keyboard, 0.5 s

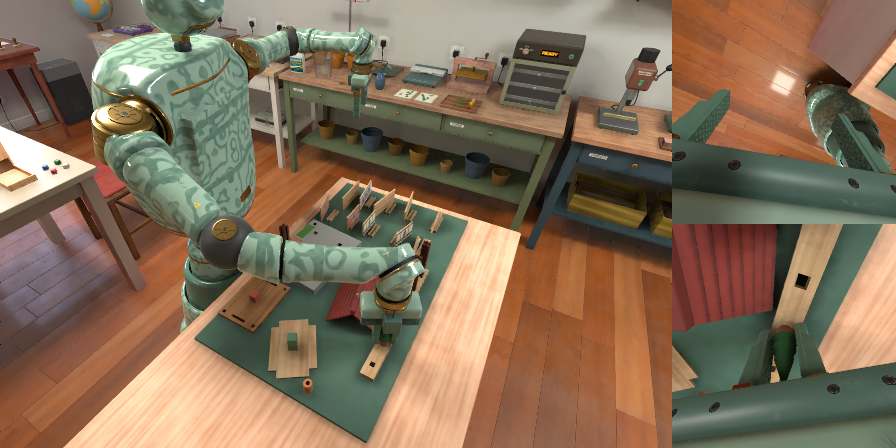R 105 669 436, -1 100 0, 100 1 1, 24. L 89 517 1268, 0 100 0, -26 0 -97, 110. Base. Camera 710, 0 64 77, 100 -1 0

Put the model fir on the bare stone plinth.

R> r27 x24
